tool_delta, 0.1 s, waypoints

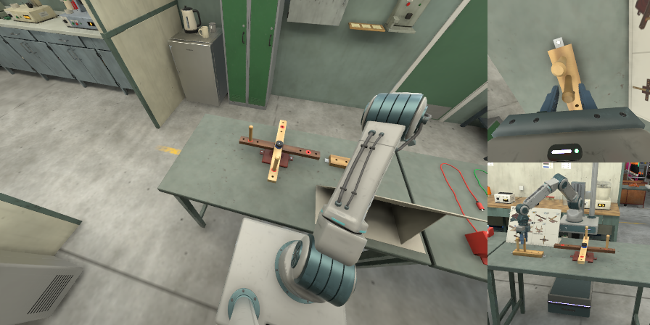R 593 626 484, 0 100 0, -45 0 -90, 38. Base. Camera 728, 0 82 58, 100 0 0

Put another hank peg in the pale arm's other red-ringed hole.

R500500499500500501462 B500500500
